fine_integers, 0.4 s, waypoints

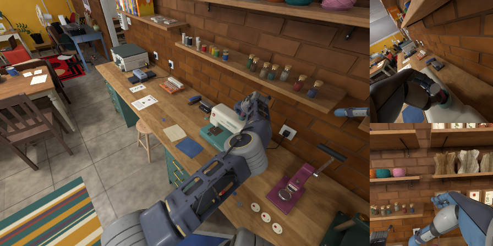R 443 -314 716, 85 14 -51, 31 -91 27, 81, tips 13 -10 103, 18 89 104, 3 90 105, -11 90 102. L 884 -230 326, 26 -31 -92, -77 -64 0, 16, tips 12 -25 104, 18 -55 105, 3 -51 106, -10 -47 102. Camera 149 4 907, 72 9 -69, 12 -99 0
44343,-31355,71572,25902,6305,15156,8060,1251,-1033,10330,1776,8897,10428,329,8961,10529,-1056,8988,10218,88444,-23001,32637,26407,-12420,5566,1555,1201,-2458,10436,1759,-5457,10532,315,-5090,10560,-1021,-4697,10238

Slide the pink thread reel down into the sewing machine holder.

44338,-31353,71575,25886,6309,15162,8060,1251,-1032,10330,1776,8896,10428,329,8961,10529,-1056,8988,10219,88419,-23007,32174,26404,-12423,5567,78,1283,-4084,9928,1666,-4306,10154,358,-4525,10339,-1022,-4690,10240
